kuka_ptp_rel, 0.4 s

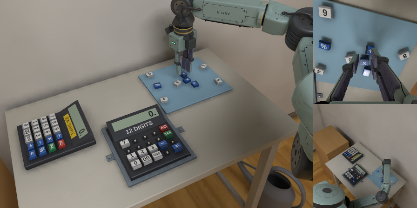R joints 38 109 -91 83 -71 92 30, 792 51 877, 0 0 -100, 27 -96 0, 27. Torso joints 569. Base. Camera -9 459 1510, 70 -26 -67, -38 -92 -4

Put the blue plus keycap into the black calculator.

PTP_REL {A1 -0.99, A2 -0.50, A3 -1.53, A4 -2.95, A5 -0.33, A6 -0.24, A7 4.08}
